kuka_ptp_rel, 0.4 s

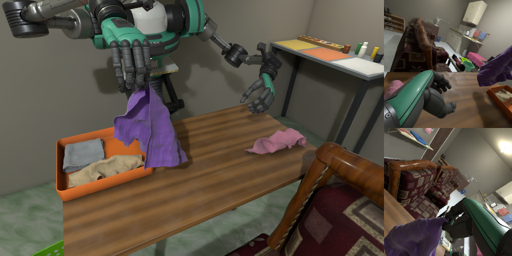R joints 117 50 -89 89 71 -62 32, 670 -216 338, 25 -3 -97, 95 18 24, 0, tips 15 42 123, 20 55 125, 4 55 125, -13 50 121, -27 52 110. L joints 33 45 -15 97 90 -55 24, 578 179 149, -5 -83 -56, -100 7 -2, 34, tips 15 -22 124, 21 -71 126, 4 -72 125, -13 -72 122, -28 -74 109. Torso joints 200. Base. Camera 1140 -333 541, -73 38 -56, 46 89 1

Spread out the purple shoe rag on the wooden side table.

R: PTP_REL {A1 3.32, A2 -5.61, A3 1.43, A4 1.21, A5 -2.33, A6 -7.57, A7 7.85}
R: GRIP(0.3)
L: PTP_REL {A1 -1.53, A2 -0.92, A3 1.81, A4 -0.03, A5 3.52, A6 -0.15, A7 -2.56}
L: GRIP(35.1)
L: SET_thumb({thumb_x -0.3, thumb_y 1.6, thumb_z 0.0})
L: SET_index({index_x 0.0, index_y -0.9, index_z 0.0})
L: SET_little({little_x -0.1, little_y -1.6, little_z 0.0})
